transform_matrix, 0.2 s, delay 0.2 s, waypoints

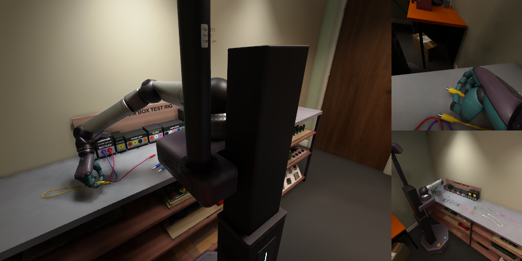R 403 335 34, -18 -29 -94, -81 58 -2, 0, tips 18 36 106, 19 56 108, 6 45 62, -10 43 56, -22 41 51. Base. Camera -328 346 515, 76 -52 -38, -58 -82 -3
matrix: -0.553 -0.813 -0.183 0.403 -0.760 0.582 -0.291 0.335 0.343 -0.022 -0.939 0.034; gripper: 0.000; thumb: 0.018 0.036 0.106; index: 0.019 0.056 0.108; middle: 0.006 0.045 0.062; ring: -0.010 0.043 0.056; little: -0.022 0.041 0.051
base: 0.000 0.000 0.000

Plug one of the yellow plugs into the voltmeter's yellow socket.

matrix: -0.900 -0.315 -0.302 0.423 -0.268 0.945 -0.187 0.311 0.344 -0.087 -0.935 0.090; thumb: 0.020 0.050 0.099; index: 0.022 0.043 0.101; ring: -0.011 0.043 0.055; little: -0.022 0.041 0.050
